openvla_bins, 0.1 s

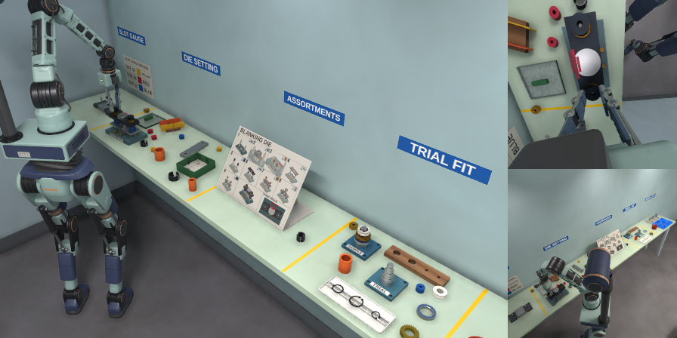R -704 -320 2274, -1 84 54, -59 43 -68, 31. Base. Camera 1089, 0 -85 -53

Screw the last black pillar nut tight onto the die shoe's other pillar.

128 128 128 127 163 150 2 128 128 128
